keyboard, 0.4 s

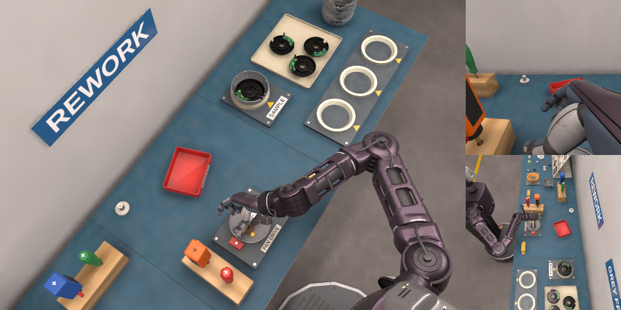R -56 1038 295, -52 73 -45, -67 -2 74, 30, tips 13 11 104, 13 70 105, 5 37 62, -9 34 56, -18 33 51. Base. Camera 1177, -4 91 42, 100 4 0

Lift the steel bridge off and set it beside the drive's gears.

> d45 f23 w25 i3 q12 l4 x13 thumb 0 1 0 index 0 -6 0
